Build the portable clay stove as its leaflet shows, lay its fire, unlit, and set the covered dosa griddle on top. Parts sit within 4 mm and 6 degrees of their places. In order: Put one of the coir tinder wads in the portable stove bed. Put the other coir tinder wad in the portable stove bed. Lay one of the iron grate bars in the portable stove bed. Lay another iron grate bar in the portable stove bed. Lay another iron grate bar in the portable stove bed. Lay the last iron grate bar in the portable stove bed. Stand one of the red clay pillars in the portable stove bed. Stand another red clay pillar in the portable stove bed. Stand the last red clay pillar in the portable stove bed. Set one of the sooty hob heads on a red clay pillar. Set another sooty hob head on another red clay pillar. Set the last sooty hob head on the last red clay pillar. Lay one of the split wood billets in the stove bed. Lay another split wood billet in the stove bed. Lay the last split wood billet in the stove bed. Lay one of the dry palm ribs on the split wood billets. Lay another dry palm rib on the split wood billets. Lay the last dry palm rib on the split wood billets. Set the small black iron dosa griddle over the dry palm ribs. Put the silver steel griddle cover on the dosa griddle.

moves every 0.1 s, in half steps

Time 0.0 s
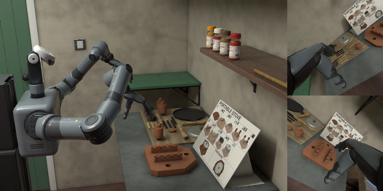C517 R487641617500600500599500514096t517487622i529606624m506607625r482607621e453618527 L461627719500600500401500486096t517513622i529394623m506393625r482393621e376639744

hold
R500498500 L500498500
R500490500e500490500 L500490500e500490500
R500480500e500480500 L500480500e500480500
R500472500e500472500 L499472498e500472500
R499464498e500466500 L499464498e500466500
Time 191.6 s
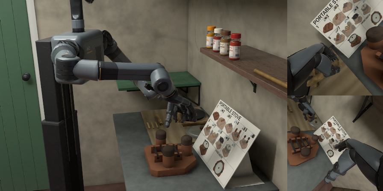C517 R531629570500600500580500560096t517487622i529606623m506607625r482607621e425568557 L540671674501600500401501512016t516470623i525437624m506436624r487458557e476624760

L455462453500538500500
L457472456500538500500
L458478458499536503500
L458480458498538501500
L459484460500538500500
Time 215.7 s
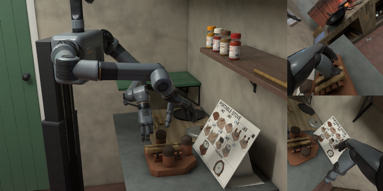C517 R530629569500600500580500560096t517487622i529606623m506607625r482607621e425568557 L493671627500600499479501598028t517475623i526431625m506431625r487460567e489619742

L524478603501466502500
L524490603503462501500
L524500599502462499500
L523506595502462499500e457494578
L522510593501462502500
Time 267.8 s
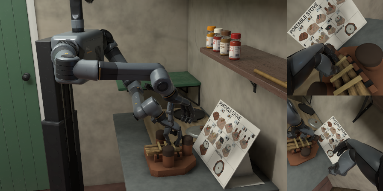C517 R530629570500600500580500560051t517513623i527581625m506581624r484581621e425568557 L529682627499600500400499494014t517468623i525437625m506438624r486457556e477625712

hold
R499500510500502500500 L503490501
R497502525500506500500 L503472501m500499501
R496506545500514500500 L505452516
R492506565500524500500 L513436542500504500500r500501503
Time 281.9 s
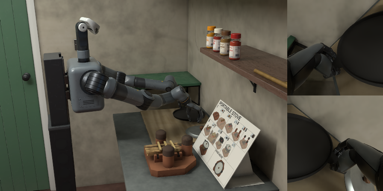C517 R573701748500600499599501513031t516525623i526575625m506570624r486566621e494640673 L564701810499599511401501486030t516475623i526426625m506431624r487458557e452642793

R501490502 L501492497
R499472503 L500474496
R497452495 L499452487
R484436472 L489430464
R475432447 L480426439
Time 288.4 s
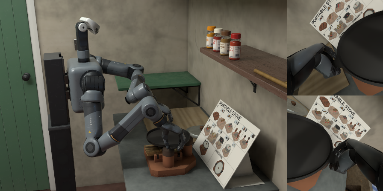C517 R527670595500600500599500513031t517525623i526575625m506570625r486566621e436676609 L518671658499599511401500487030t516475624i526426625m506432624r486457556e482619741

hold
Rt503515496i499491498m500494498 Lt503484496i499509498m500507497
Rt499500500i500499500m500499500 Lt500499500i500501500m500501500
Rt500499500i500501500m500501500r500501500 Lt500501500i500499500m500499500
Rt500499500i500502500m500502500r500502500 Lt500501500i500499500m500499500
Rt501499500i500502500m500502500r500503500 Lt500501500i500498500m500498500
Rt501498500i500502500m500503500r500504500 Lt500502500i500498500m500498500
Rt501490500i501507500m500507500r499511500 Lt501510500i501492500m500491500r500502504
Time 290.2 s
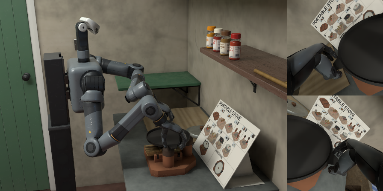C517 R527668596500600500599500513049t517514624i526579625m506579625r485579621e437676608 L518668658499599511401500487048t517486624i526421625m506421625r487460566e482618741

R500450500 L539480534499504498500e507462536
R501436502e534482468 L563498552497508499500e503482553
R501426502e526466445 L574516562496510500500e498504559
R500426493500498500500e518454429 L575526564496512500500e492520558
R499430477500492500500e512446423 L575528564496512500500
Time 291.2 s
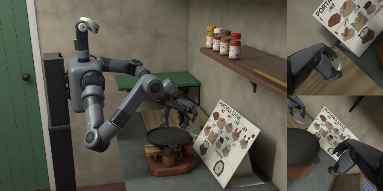C517 R528639584499600500594501534049t517514624i526579625m506579625r485579621e443653580 L555677689500600504400500509048t517486624i526421625m506421625r487460566e480617765

R504470459499474498500e499450465 L575530564496514500500
R503472460499474498500e497450469 L574530562496512500500
R503474460502476499500e498448471 L572526560494510499500
R502476463502482499500e495450474 L564528554497508499500
R501478468500486500500e495452477 L551532541497506499500
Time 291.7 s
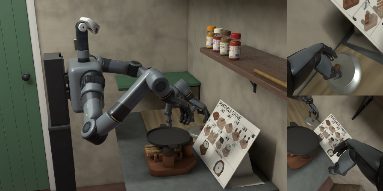C517 R529631573500600500584500555049t517514624i526579625m506579625r485579621e443639571 L574685705500600501402500520048t517486624i526421625m506421625r487460566e479620764

R501482476500488500500e495458482 L532532524
R502488482500492500500e497470488 L514530510
R501492487e497480492 L501520502
R500496496
L500500500
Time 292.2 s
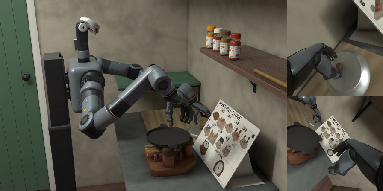C517 R530629569500600500580500560049t517514624i526579625m506579625r485579621e442632568 L579691709500600500402500521048t517486624i526421625m506421625r487460566e479623761

hold
hold
hold
L500504500502502499500m500501500
L501510502t500492499i500504499m500504499
L499516503502500499500t500498500i500503500m500502500
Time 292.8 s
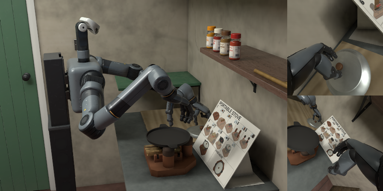C517 R529628569500600500580500560049t517514624i526579625m506579625r485579621e442632568 L579692709501600501402500522045t517484624i526422625m506422624r487460566e479624761

L498520501t500495500i500503500m500503500
L500520500t501487498i499507499m500507499r500500498
L500518500t500497500i500502500m500502500r500500501
L500514500t500504500i500499500m500499500r500500501
L500510500t499508501
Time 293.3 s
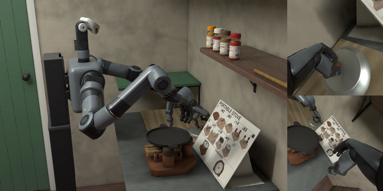C517 R530628569500600500580500560049t517514624i526579625m506579625r485579621e442632568 L579697709501600501402501521034t517477623i526427624m506427624r487460566e479626759

L500506500
L500504500t500502500
hold
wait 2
Lt500497500i500502500m500502500
Lt500495500i500504500m500504500
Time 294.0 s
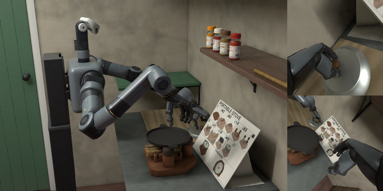C517 R530628569500600500580500560049t517514624i526579625m506579625r485579621e442632568 L579698709501600501402501521039t517481624i526426624m506426624r487460567e479627758

Lt500495500i500504500m500504500
Lt500496500i500504500m500504500
Lt500496500i500504500m500504500
Lt500496500i500504500m500504500
Lt500496500i500504500m500504500
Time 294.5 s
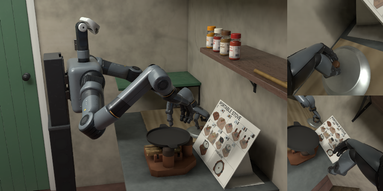C517 R529628569500600500580500560049t517514624i526579625m506579625r485579621e442632568 L579698709501600501402501521026t517475624i525432624m506432624r487460567e479627758

Lt500501500i500504500m500504500
Li500504500m500504500
Li500499500m500504500
Lm500505500
Lt500498500i500501500m500500499
Lt501489498i499506499m500503498r500500499
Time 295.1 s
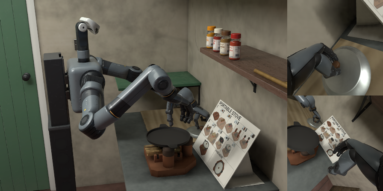C517 R530628569500600500580500560049t517514624i526579625m506579625r485579621e442632568 L579698709501600501402501521024t517476624i525434625m506438625r487460567e479627758

Lt501485496i499508498m500505497r500500497
Lt501485496i499507498m500506498
Lt502484496i499509498m500507498r500500497
Lt502481495i499510497m500508497r500500497
Lm500508497r500500497
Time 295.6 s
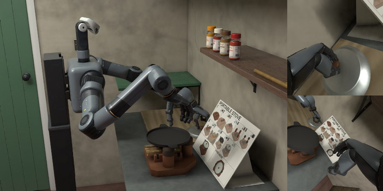C517 R530628569500600500580500560049t517514624i526579625m506579625r485579621e442632568 L579698709501600501402501521020t517473623i525436625m506438624r487460562e479627758

Lt502479494i499511496m500510496r500500497
L498496501r500500497
L498480501t503478493i499512496
L497456499t503477493r500499498
L494428494t503474492i499513496m500511496
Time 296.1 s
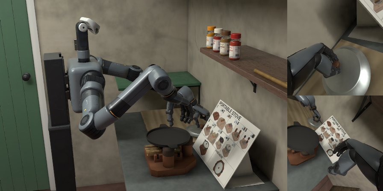C517 R530629569500600500580500560049t517514624i526579625m506579625r485579621e442632568 L579694709501600501402501521019t517473623i525437624m506439624r487459558e479625761

L486406490500502500500t503473491i499514496m500512495r500499499e501450535
L475398483500504500500t503472490i499515495r500499499e499444539
L462400475500504500500m500513494r500499499e497450535
L448412464498506501500r500499499e495458532
L438424456498508501500e494462528
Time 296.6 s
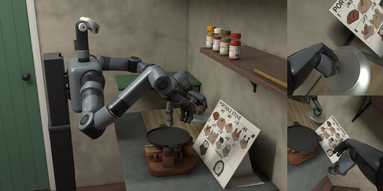C517 R530628569500600500580500560049t517514624i526579625m506579625r485579621e442632568 L572671704502600501403501524019t516472623i525436625m506438624r486458557e479612770

L430436448501512502500
L426448441501514502500
L422460434499514503500
L423470429499514503500
L427480424500516500500e508486483
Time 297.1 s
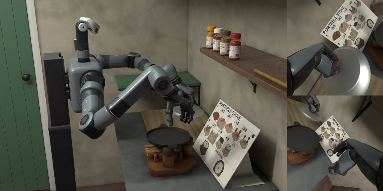C517 R530628569500600500580500560049t517514624i526579625m506579625r485579621e442632568 L551656687501600501407501536019t516472623i525436625m506438624r486457556e478607773

L430486417500518500500
L433492412499518503500
L441494409499518503500
L449496407500518500500
L454496403500518500500e516496433
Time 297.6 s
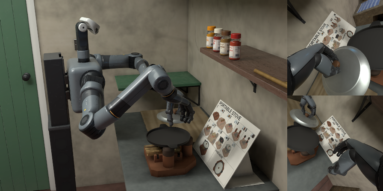C517 R530628569500600500580500560049t517514624i526579625m506579625r485579621e442632568 L535654665501600501413500550019t516472623i525436625m506438624r486457556e482606761

L459496400498516501500e513490427
L464496400498514501500
L468496399500514500500
L472496401500512500500
L479506416499510498500
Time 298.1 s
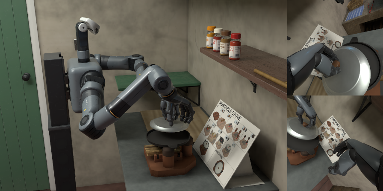C517 R530629569500600500580500560049t517514624i526579625m506579625r485579621e442632568 L525654635500600501422499562019t516472623i525436625m506438624r486457556e484604739

L483516437499506498500e494496442
L491522468e497486469
L498520489e500490488
L501512502e500496500
Le502500503
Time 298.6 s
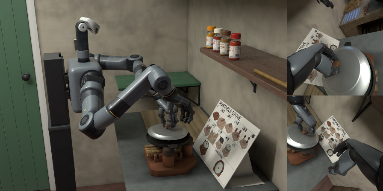C517 R530629569500600500580500560049t517514624i526579625m506579625r485579621e442632568 L523659626501600501423500564019t516472623i525436625m506438624r486457556e482603730

hold
hold
hold
L500506504497500499500
L501512509496500498500
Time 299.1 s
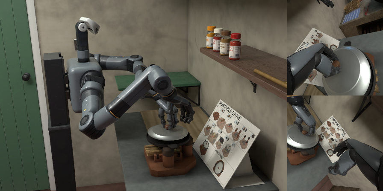C517 R530629569500600500580500560049t517514624i526579625m506579625r485579621e442632568 L523659626501600500423501564019t516472623i525436625m506438624r486457556e483604731

L502516506
L502516503
L500518500
L498518501
L498514501
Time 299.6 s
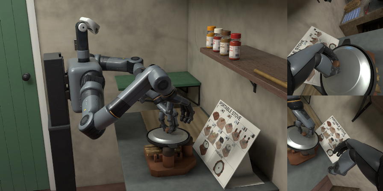C517 R530629569500600500580500560049t517514624i526579625m506579625r485579621e442632568 L523665627502600499423502564019t516472623i525436625m506438624r486457556e483607732

L498510501
L500508500t504473490i499516494
L500508500
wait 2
L498502501t503479493i499512496m500509496
Lt501493499i500504499m500503499
Lt500501500i500499500m500499500
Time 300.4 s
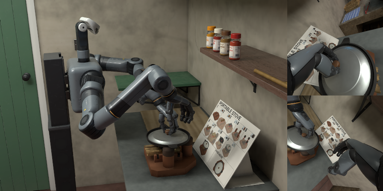C517 R530629569500600500580500560049t517514624i526579625m506579625r485579621e442632568 L523667627502600499423502564021t516474624i525435625m506437625r486457556e483608732

Lt500501500i500499500m500499500
Lt500502500i500499500m500499500
L500502500t500502500i500498500m500498500
Lt500505500i501495500m500493500r500501502
Lt500509500i501489500m500486500r500501505
Lt500513500i501486500m500484500r500502506
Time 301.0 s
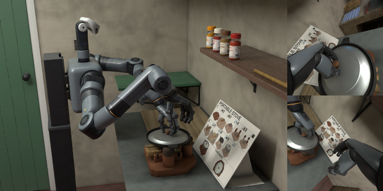C517 R530629569500600500580500560049t517514624i526579625m506579625r485579621e442632568 L523667627502600499423502564034t516480624i526428625m506429625r487458559e483608732

Lt500512500i501487500m500486500r500502506
Lr500501505
hold
Lr500500502
hold
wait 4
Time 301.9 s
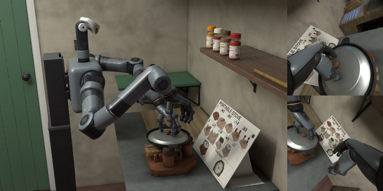C517 R530628569500600500580500560049t517514624i526579625m506579625r485579621e442632568 L523667627502600499423502564060t516492624i527416625m506415625r487460566e483608732

L500496500
L498482501e501484502
L498464504
L490446518
L482436538
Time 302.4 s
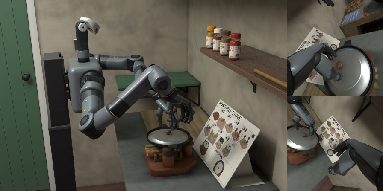C517 R530629569500600500580500560049t517514624i526579625m506579625r485579621e442632568 L522658630502600499423502564060t516492624i527416625m506415625r487460566e483604734

L472438559
L464444573e501466575
L462450577
L464452573
L469460563
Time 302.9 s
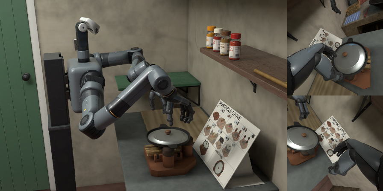C517 R530628569500600500580500560049t517514624i526579625m506579625r485579621e442632568 L512644648502600498423503564060t516492624i527416625m506415625r487460566e483596755

L475468550
L481478536
L486486523
L495494510
L499498503
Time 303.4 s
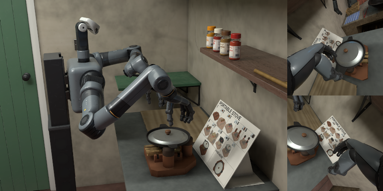C517 R529628569500600500580500560049t517514624i526579625m506579625r485579621e442632568 L509639655502600499423502564060t516492624i527416625m506415625r487460566e481594763

L500500500
hold
hold
hold
hold
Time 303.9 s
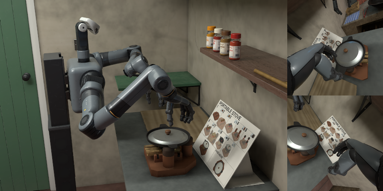C517 R529628569500600500580500560049t517514624i526579625m506579625r485579621e442632568 L509639655501600499423502564060t516492624i527416625m506415625r487460566e481594763

hold
hold
hold
hold
hold
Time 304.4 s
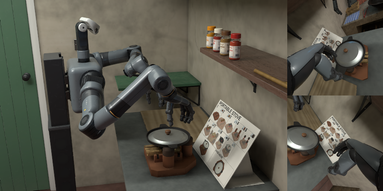C517 R530629569500600500580500560049t517514624i526579625m506579625r485579621e442632568 L509639655501600499423502564060t516492624i527416625m506415625r487460566e481594763

done
